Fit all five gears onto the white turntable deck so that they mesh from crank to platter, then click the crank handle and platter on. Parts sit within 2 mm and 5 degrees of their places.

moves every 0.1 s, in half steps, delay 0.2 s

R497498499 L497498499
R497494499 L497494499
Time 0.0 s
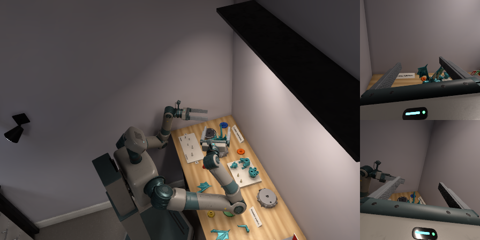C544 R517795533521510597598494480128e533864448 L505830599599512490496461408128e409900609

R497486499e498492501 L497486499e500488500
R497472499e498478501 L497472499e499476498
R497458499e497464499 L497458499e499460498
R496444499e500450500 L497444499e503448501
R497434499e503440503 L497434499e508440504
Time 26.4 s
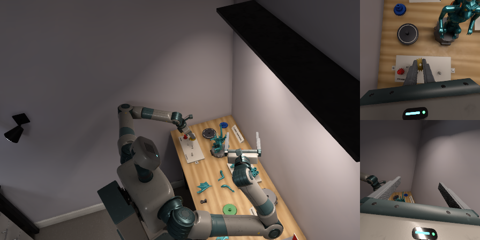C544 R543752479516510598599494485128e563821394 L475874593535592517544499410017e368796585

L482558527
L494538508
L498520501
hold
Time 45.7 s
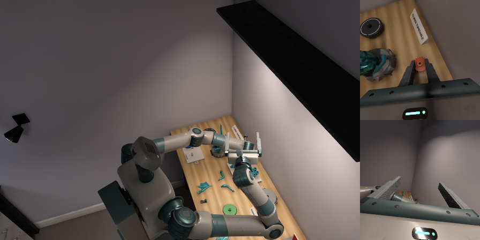C544 R543752479516510598599494485128e563821394 L560895569497581559600500506032e481816537

hold
hold
hold
L494498502
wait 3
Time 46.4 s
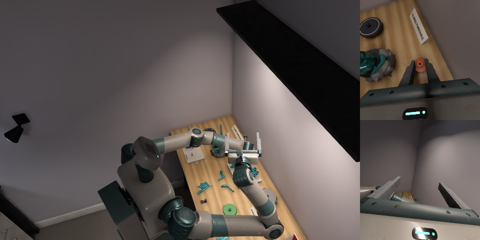C544 R543752479516510598599494485128e563821394 L560896570497581559600500505032e481816537

L496496499500500500468
hold
hold
hold
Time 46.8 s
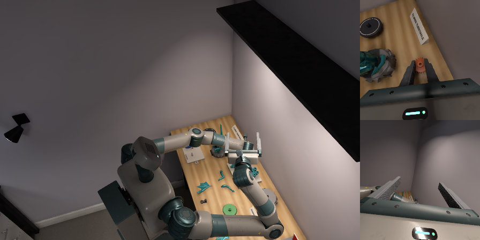C544 R543752479516510598599494485128e563821394 L560896570497581559600500505018e480816537

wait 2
L496466499500502500500
L497430499500504500500
L498392501500508500500
L498370501500512500500
L498358501500514500500
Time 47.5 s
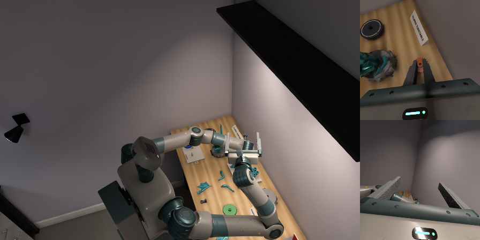C544 R543752479516510598599494485128e563821394 L560892570498580559600500504018e480814540

L497352499500518500500
L496352499500518500500
L494352500498520501500
L490352501498522501500
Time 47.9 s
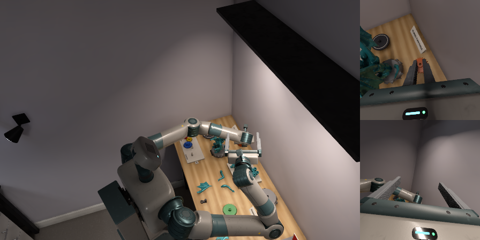C544 R543752479516510598599494485128e563821394 L561870570502580559600499497018e476802549

L484352503500522500500
L474356505500524500500
L464358506501524502500
L448366509501524502500
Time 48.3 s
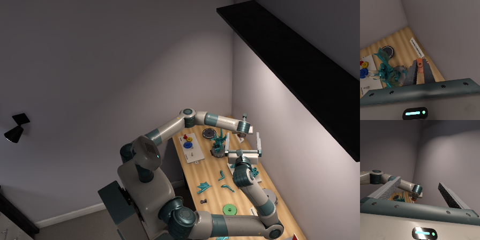C544 R543752479516510598599494485128e563821394 L560847570510581558599499485018e472789557

L432374512501524502500
L410392515500524500500
L393412519500526500500e393454572
L377438523498526501500
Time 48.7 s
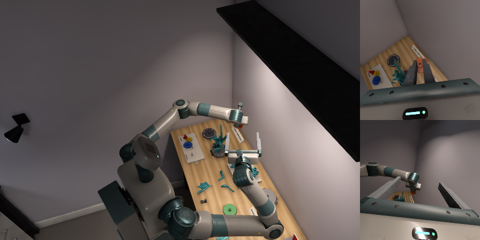C544 R543752479516510598599494485128e563821394 L553825571517580557596500471018e463777565

L367464524499526503500
L363496525499526503500
L364524523499526503500
L370550523498526501500
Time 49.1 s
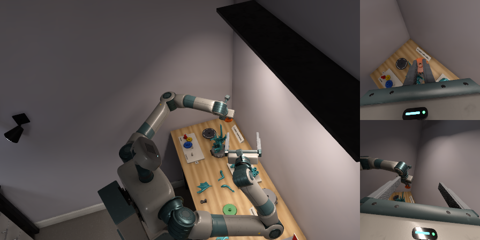C544 R543752479516510598599494485128e563821394 L535813574526580554590500457018e443771577

L376570521498526501500
L384586520500526500500
L392594517501526502500e357550525
L401602514501526502500e362546515
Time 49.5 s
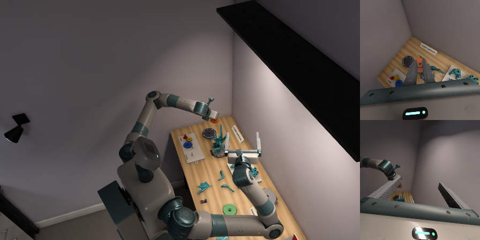C544 R543752479516510598599494485128e563821394 L514819578533580549583500444018e419776587

L407608512499524503500e367546505
L413614510498524501500e370550497
L417614511500524500500e375546492
L419620510500522500500e382542487
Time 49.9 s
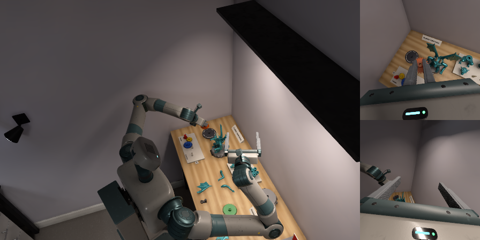C544 R543752479516510598599494485128e563821394 L498835581540580544574500433018e396784590

L423620509500522500500e395534483
L427622508500520500500e407528481
L433624508500520500500
L442620505500518500500
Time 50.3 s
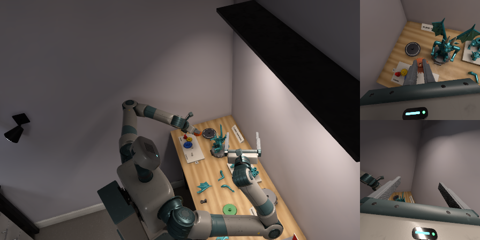C544 R543752479516510598599494485128e563821394 L485854583545581539565500424018e376791588

L455612505500516500500
L471594501
L485572499500506500500
L495544497
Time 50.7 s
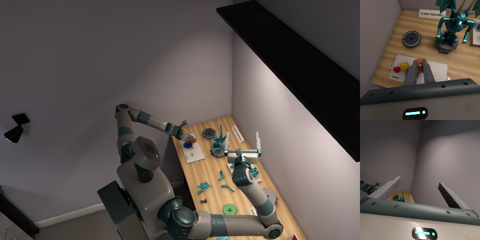C544 R543752479516510598599494485128e563821394 L475874584549581534557500418018e364795584

hold
hold
hold
hold
